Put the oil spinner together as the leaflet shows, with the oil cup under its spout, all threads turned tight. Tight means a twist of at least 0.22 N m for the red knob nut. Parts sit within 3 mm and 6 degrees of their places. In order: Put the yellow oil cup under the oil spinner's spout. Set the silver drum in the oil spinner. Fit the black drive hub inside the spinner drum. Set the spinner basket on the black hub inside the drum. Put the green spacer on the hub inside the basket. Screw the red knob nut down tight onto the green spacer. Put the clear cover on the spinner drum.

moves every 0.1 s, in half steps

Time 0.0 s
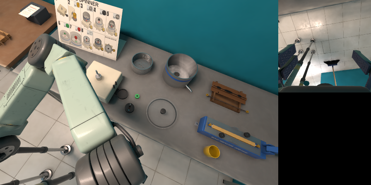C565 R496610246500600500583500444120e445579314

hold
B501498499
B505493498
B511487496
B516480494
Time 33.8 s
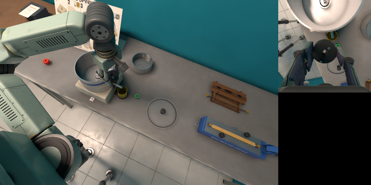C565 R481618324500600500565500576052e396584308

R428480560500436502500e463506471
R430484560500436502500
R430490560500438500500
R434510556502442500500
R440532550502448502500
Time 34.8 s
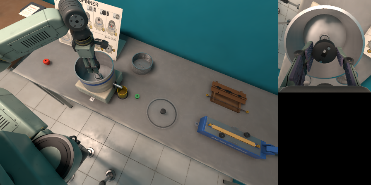C565 R457629344500600499495501600052e383590298

hold
hold
hold
R502512500
R502524500
R502534498
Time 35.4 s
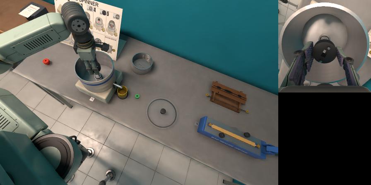C565 R457632344500600499495501600052e383591298

R500534498
R498534500
R500532500
R500532500
R500532500
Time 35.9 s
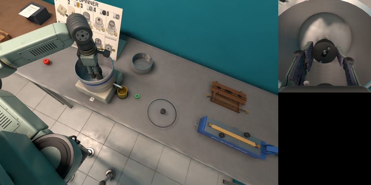C565 R457641344500600499495501600052e381596298

R500532500
R500530500
R500528500
R500524500
R500514500
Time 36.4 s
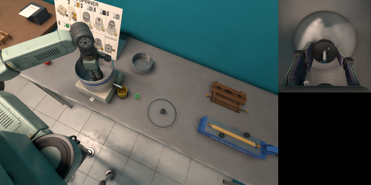C565 R457649344500600499495501600052e380599299

R500504500
hold
hold
R500500500500500500513
hold
hold
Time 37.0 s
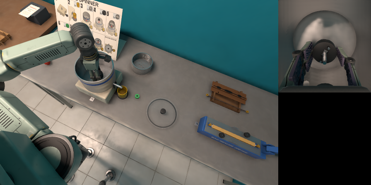C565 R457649344500600500495500600060e380600299

hold
hold
hold
R500494500
R500480500
R500456500
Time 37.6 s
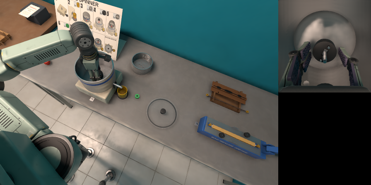C565 R457647344500600499495501600065e380599299

R502430504500498500500
R510410510500494500500
R521400521500488500500
R539408535500480500463
R556428552500470500500e568460548
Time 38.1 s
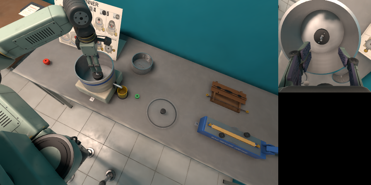C565 R461626348500600500487500599064e387587301

R570456566500464500500e580480565
R574488571500462500500e578490561
R574510571502460502500e578492555
R576524573502458502500e580496551
R574532573502460500500
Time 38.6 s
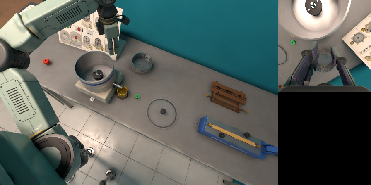C565 R480622365500600499455501589028e408584316

R574536573502460500500
R574540571502460500500
R576544573502460500500
R570556566504464500500
R560576558504468500500
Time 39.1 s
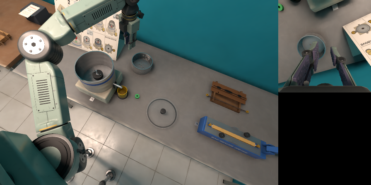C565 R499632383500600499427501568028e431588327

R543586543502476500500
R523584527502486500500
R512570512502492498500
R504552504
R500532500
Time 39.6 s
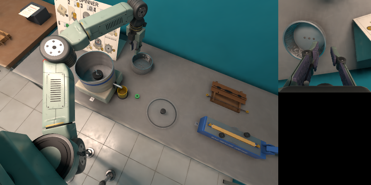C565 R505650390500600499419500559028e437597332

hold
hold
hold
R500514500
R500530500
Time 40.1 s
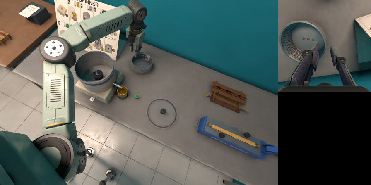C565 R505654390500600500419500559028e436598332

R500550500
R500558500
R500554500
R500538500
R500518500
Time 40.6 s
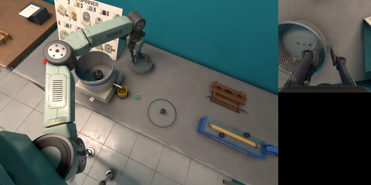C565 R505666390500600500419500559028e435603333

R500506500
hold
hold
R500500500500500500472
hold
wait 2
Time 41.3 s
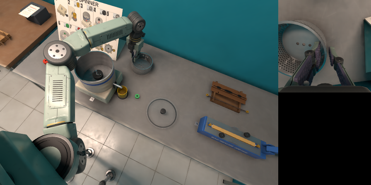C565 R505666390500600500419500559016e435604333

hold
hold
hold
hold
hold
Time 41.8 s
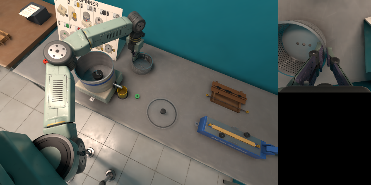C565 R505666390500600500419500559007e435604333

hold
R500486500
R500468500
R500438500
R500412500
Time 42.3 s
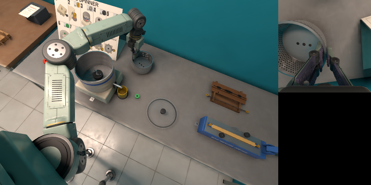C565 R505660390500600500419500559006e435601332

R500392500
R498384498
R490382494
R480386487500498500500
R465392477500494500500
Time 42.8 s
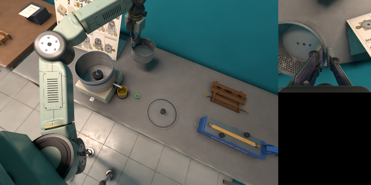C565 R503631388500600500419500558006e438588328

R449400466498490500500
R433418456498488500500
R420434449498488500500
R412456443498486500500
R406472437498484500500e401504463
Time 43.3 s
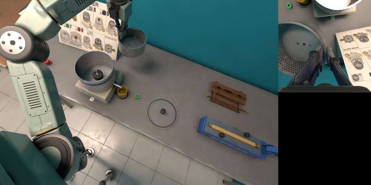C565 R486611377500600500413500550006e422577319

R402486435498484500500e395536470
R398494434498484498500e397548470
R400498437496484498500e405534455
R398498434496484500500e410520441
R402498435496484500500
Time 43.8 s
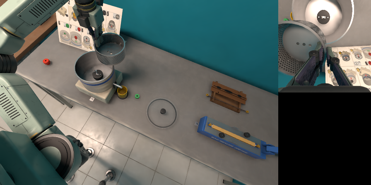C565 R460609360501600500407501537006e396584308

R406498437498484500500
R422500447498486498500e438506432
R443504462498490498500e456500442
R469514479498494500500
R486520492
